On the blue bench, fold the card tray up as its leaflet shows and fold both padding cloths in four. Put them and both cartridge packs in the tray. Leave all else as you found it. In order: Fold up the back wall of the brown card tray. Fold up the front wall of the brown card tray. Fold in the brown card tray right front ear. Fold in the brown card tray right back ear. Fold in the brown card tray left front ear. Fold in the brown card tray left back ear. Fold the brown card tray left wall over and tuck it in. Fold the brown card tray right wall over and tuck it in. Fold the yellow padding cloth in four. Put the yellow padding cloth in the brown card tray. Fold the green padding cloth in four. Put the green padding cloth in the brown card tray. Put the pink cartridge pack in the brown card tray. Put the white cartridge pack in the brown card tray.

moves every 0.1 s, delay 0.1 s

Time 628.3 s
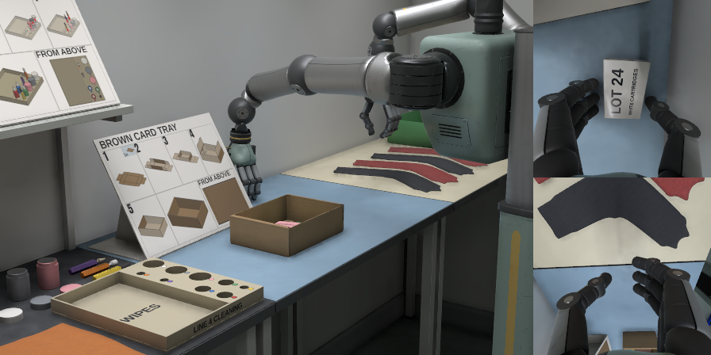C515 R582625853499600500582500443030t500476645i523523647m500523646r477523647e653532847 L478661818493600501434495575065t500543645i523459646m500460646r477458646e525570757

Lt500495500i500505500m500505500r500505500
Lt500495500i500505500m500505500r500505500
Lt500495500i500505500m500505500r500505500
Lt500495500i500505500m500505500r500505500
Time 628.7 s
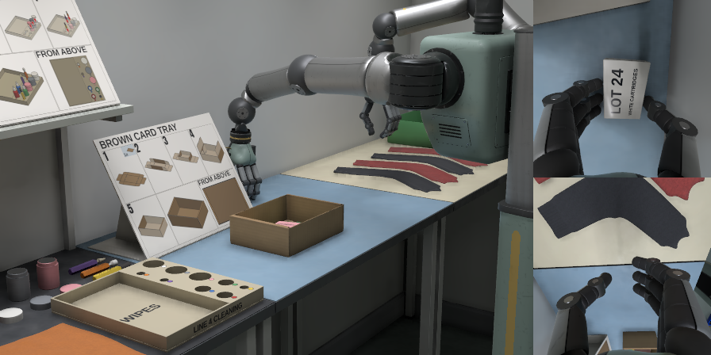C515 R582625853499600500582500443030t500476645i523523647m500523646r477523647e653532847 L478661818493600501434495575055t500538645i523464646m500465646r477461646e525570757

Lt500500499i500505500m500500501r500505500
Li500499500m500499500r500505500
Li500499500
Lr500505500
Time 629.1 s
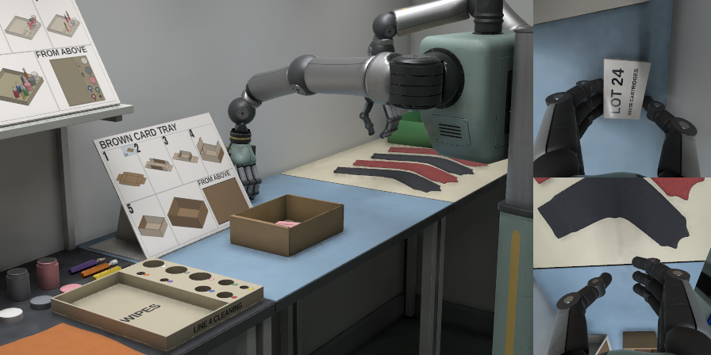C515 R582625853499600500582500443030t500476645i523523647m500523646r477523647e653532847 L478661818493600501434495575054t500538645i523467647m500466647r477466646e525570757

hold
Lt500498500i500501500m500501500r500500501
Lt500494500i500503500m500503500r500501500
Lt500492500i500504500m500504500
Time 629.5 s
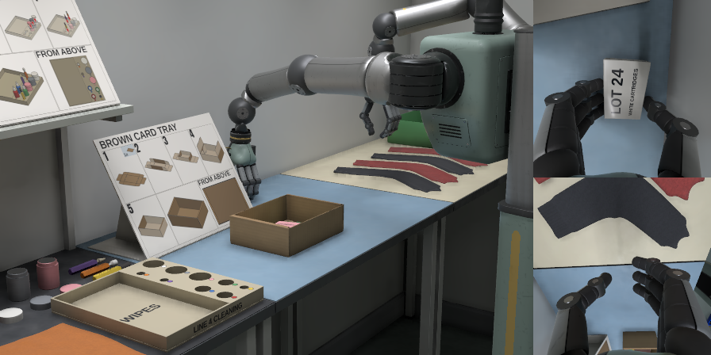C515 R582625853499600500582500443030t500476645i523523647m500523646r477523647e653532847 L478661818493600501434495575054t500538644i523466647m500466646r477468646e525570757

Lr500502500
Li500504499m500504499r500504499
Lt500493499
hold
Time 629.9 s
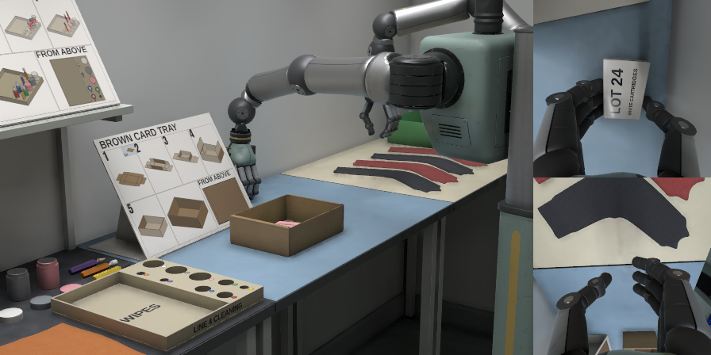C515 R582625853499600500582500443030t500476645i523523647m500523646r477523647e653532847 L478661819493600501434495575051t500536645i523467647m500467647r477467646e525570757

hold
hold
hold
L501500495
L502500494
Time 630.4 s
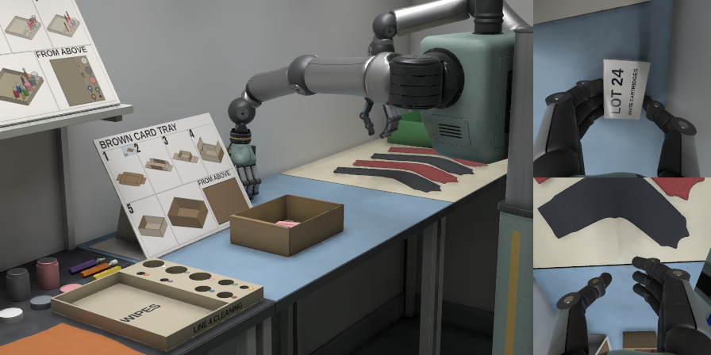C515 R582625853499600500582500443030t500476645i523523647m500523646r477523647e653532847 L478661818493600501434495575051t500536645i523468646m500468646r477468646e525570757

hold
hold
hold
L502496498
L503492498
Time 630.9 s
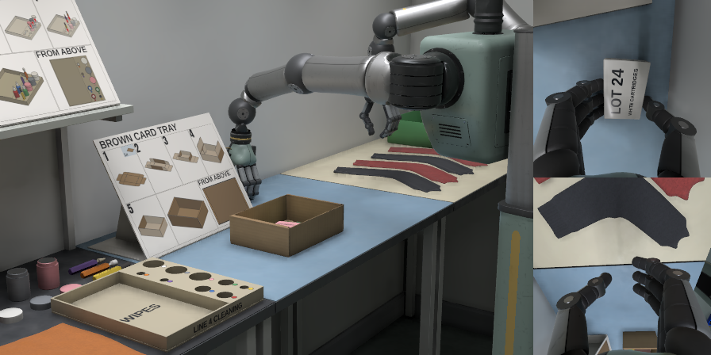C515 R582625853499600500582500443030t500476645i523523647m500523646r477523647e653532847 L478661818493600501434495575051t500536645i523468646m500468646r477468646e523569755

L504490499
L505490498
L506489498
L507488497
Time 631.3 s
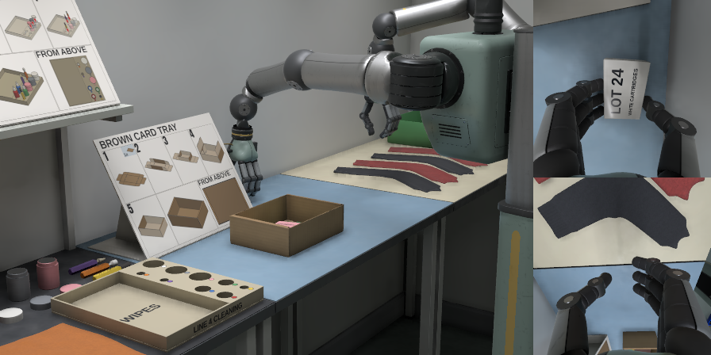C515 R582625853499600500582500443030t500476645i523523647m500523646r477523647e653532847 L479658818493600501434495575051t500536645i523468646m500468646r477468646e523566755

L512486497
L515484496
L517483495
L518482495
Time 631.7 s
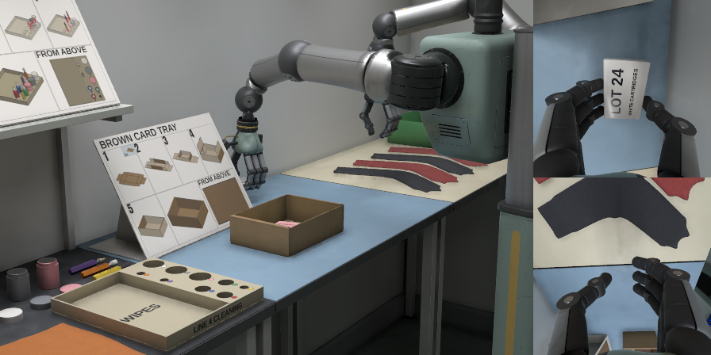C515 R582625853499600500582500443030t500476645i523523647m500523646r477523647e653532847 L483652818492600501434494575051t500536645i523468646m500468646r477468646e519560751

L519483492
L519484488
L518487481500497500500
L518489476500495500500e487483479
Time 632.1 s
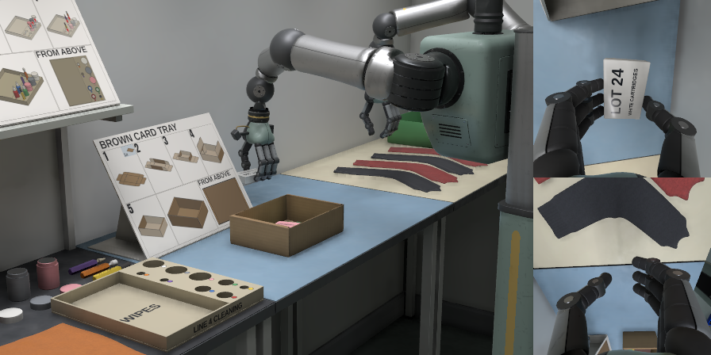C515 R582625854499600500582500443030t500476645i523523647m500523646r477523647e653532847 L491645815492600501434494575051t500536645i523468646m500468646r477468646e514553745

L519491472500495500500e488481478
L521491469500494500500e488484477
L521491468500494499500e490484477
L521492468499495499500e492486479
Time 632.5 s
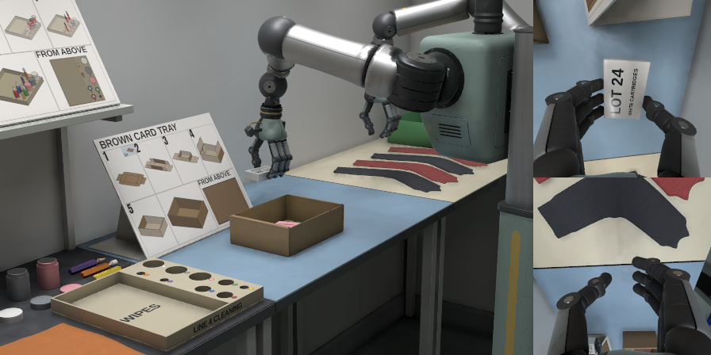C515 R582625853499600500582500443030t500476645i523523647m500523646r477523647e653532847 L500641804492600501428493569051t500536645i523468646m500468646r477468646e507545733

L520492469499495500500e492491480
L519493469500494500500e491495479
L517494469500495499500e493493479
L514495469499496499500e497487481
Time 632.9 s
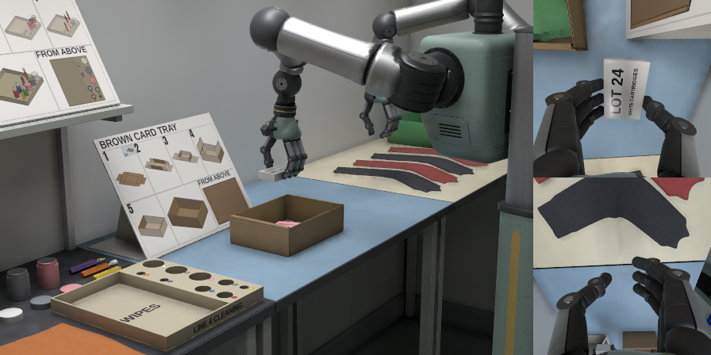C515 R582625853499600500582500443030t500476645i523523647m500523646r477523647e653532847 L509638790492600500422493563051t500536645i523468646m500468646r477468646e503540722

L512497467e496490480
L511498466e494495477
L508499466
L506500467500500500500
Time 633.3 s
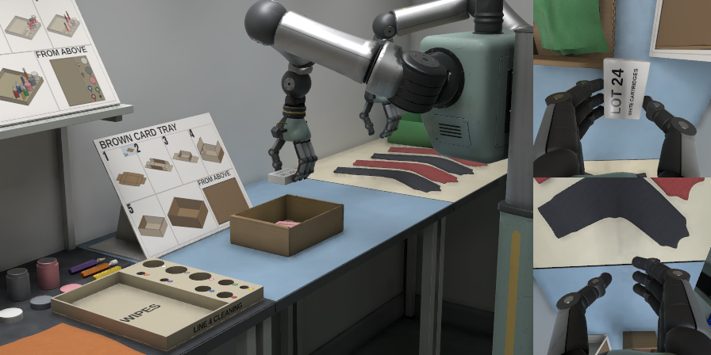C515 R582625853499600500582500443030t500476645i523523647m500523646r477523647e653532847 L514636776493600500420494560051t500536645i523468646m500468646r477468646e501535712

L505501467
L505501467
L506501467
L506501468
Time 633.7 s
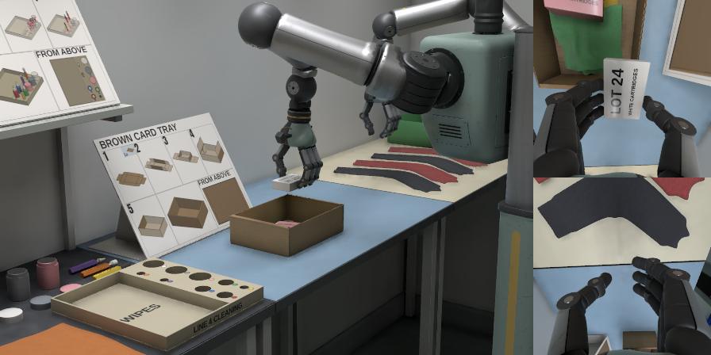C515 R581625853499600500582500443030t500476645i523523647m500523646r477523647e653532847 L517637762492600500420494560051t500536645i523468646m500468646r477468646e498536699

L505501469
L505501470e498502475
L504502477
L503505484
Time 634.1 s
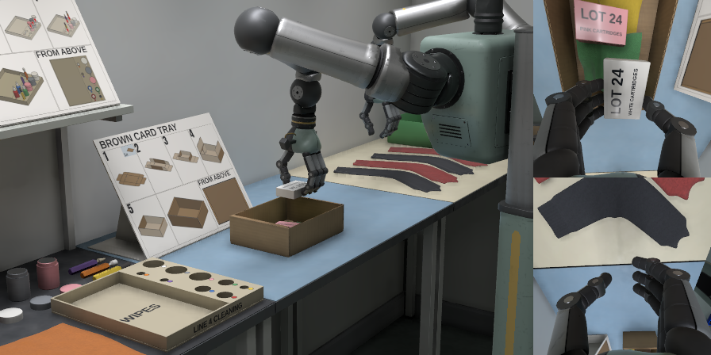C515 R581625853499600500582500443030t500476645i523523647m500523646r477523647e653532847 L519638748492600500420494560051t500536645i523468646m500468646r477468646e496538687

L503509490
L502511494
L502513496
L501513498
